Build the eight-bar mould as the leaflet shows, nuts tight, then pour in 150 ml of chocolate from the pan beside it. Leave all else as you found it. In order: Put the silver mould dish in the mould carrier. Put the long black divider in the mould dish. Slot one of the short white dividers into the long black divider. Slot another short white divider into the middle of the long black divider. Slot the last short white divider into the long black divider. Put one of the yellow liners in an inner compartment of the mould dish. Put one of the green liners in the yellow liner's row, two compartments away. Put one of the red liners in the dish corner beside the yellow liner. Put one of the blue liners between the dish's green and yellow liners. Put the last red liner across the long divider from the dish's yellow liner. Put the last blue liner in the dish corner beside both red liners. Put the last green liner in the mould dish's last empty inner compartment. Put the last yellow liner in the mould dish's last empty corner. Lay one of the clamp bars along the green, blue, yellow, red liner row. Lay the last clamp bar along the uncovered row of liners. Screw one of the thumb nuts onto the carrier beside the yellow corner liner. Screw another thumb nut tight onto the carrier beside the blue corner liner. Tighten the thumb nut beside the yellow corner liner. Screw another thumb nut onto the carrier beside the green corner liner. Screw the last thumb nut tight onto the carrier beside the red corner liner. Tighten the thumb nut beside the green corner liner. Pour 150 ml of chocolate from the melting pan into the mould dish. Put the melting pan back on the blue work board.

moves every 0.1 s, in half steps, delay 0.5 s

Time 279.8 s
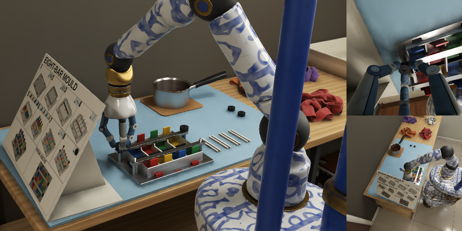C524 R466655546500600500597500476022t500481647i517510648m484510647e519546505

R500500500500438500500t500493500i505503500m494503500
R501500502500414500500i503502500
R500498500500394500500t500499500
R500498500499386498500
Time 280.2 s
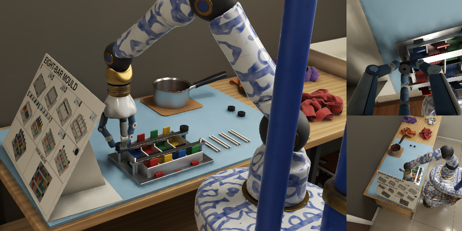C524 R466655545501600500599499487026t500479647i519511647m483511647e520545506

R500500500499384498500
R500500500500386500500
R501498502500386500500
R501498502499384498500
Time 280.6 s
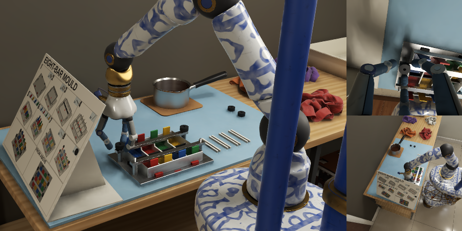C524 R466655545500600500588499548038t500473647i524513647m477514647e522545509

R500500500499386498500
R500500500499386498500
R500500500499386498500
R500500500500386500500
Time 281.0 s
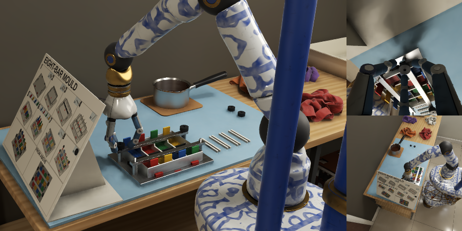C524 R466655545500600501519499598038t500473647i524514647m477514647e524544514

R500500500500386500500
R500500500499386498500
R501500502499386498500
R501500502499386498500
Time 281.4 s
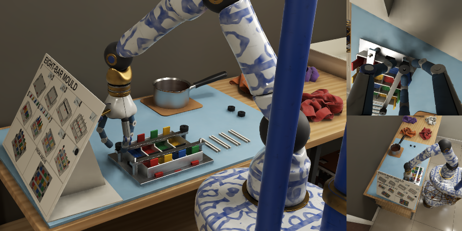C524 R466655545501600500437500578038t500473647i524514647m477514647e526544518

R500500500499384498500
R500500500499384498500
R500500500500386500500
R500500500500386500500
